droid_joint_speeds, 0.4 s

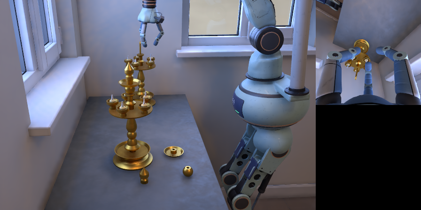R joints 3 15 94 -2 64 -4, 493 -40 360, 4 -5 -100, 100 3 4, 44, tips 0 -30 146, 26 15 147, -26 15 147. Torso joints 308. Base. Camera 525 1345 648, -5 -92 -39, -100 5 -1

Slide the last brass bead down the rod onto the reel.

[-0.46, -0.04, 0.33, -0.08, -0.25, 0.13, 0.69, 0.000, 0.000, 0.000, 0.000, 0.000, 0.000, 0.000, 0.000, 0.000, 0.000, 0.000, 0.000, 0.000]
